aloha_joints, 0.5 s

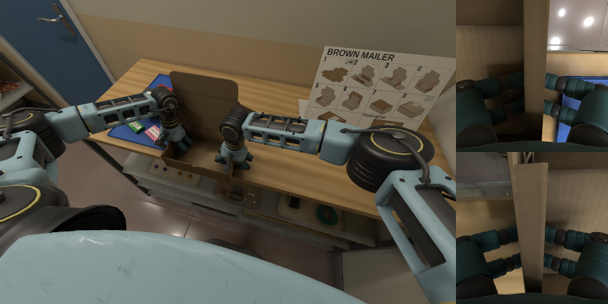R joints 79 -3 -104 74 83 -75 -9, 415 88 865, 1 -1 -100, 2 100 -1, 3, tips 19 -10 106, 19 10 104, -19 10 104, -19 -9 104. L joints 56 62 -74 97 -100 87 124, 409 318 858, -21 -1 -98, 0 100 -1, 5, tips 19 11 107, 19 -10 107, -19 -10 106, -19 11 107. Torso joints 739. Base. Head 17 57. Camera 115 20 1426, 52 15 -84, 29 -96 0
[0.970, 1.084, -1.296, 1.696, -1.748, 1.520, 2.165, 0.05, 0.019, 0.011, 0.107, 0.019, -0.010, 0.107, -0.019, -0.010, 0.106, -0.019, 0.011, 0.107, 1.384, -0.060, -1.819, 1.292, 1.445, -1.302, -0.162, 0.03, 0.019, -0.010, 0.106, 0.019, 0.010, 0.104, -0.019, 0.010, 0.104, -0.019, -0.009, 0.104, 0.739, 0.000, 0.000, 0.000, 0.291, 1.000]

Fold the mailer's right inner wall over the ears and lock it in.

[0.971, 1.029, -1.313, 1.607, -1.733, 1.560, 2.130, 0.00, 0.019, 0.010, 0.106, 0.019, -0.005, 0.103, -0.019, -0.004, 0.103, -0.019, 0.004, 0.103, 1.340, -0.073, -1.836, 1.240, 1.427, -1.272, -0.192, 0.03, 0.019, -0.012, 0.107, 0.019, 0.008, 0.104, -0.019, 0.009, 0.104, -0.019, -0.008, 0.104, 0.738, 0.000, 0.000, 0.000, 0.290, 1.000]
